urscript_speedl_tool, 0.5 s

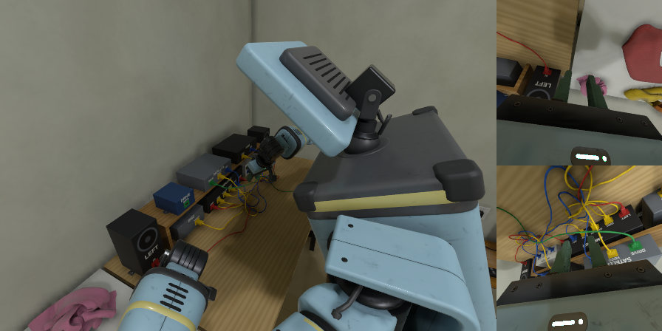R 14 528 848, -33 85 40, -78 -1 -63, 31. L -221 565 351, -44 87 24, -47 0 -88, 28. Base. Camera 706, -1 48 88, 100 1 0

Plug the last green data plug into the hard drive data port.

speedl(in_tool([0.032, -0.244, 0.020, 0.49, 0.02, 0.81]), a=5) # right
rq_move(184) # right
speedl(in_tool([0.000, 0.000, 0.000, 0.00, 0.00, 0.00]), a=5) # left
rq_move(191) # left
set_base([0.000, 0.000, 0.000])
